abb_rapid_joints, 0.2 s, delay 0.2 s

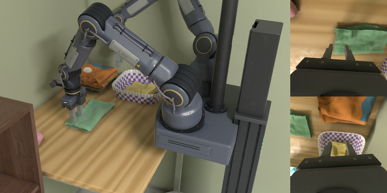R joints 12 40 7 90 -31 52 0, 513 -282 155, 0 0 -100, 21 -98 0, 44. L joints -7 57 -3 89 -18 36 18, 520 114 61, 0 -12 -99, -4 -99 12, 38. Torso joints 552. Base. Camera -210 1222 866, 32 -82 -48, -93 -38 3
T_ROB_R: MoveAbsJ [12.5,39.6,6.6,90.2,-30.9,51.9,-0.2], vmax, fine, tool0;
T_ROB_R: g_MoveTo 44.2;
T_ROB_L: MoveAbsJ [-6.6,57.4,-2.9,88.7,-18.5,36.4,17.7], vmax, fine, tool0;
T_ROB_L: g_MoveTo 37.9;
Set_torso [552.3];
Set_base [0.0,0.0,0.0];

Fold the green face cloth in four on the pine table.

T_ROB_R: MoveAbsJ [12.9,38.6,5.7,90.8,-30.5,51.7,1.5], vmax, fine, tool0;
T_ROB_L: MoveAbsJ [-7.1,57.1,-3.7,89.7,-17.5,35.3,20.4], vmax, fine, tool0;
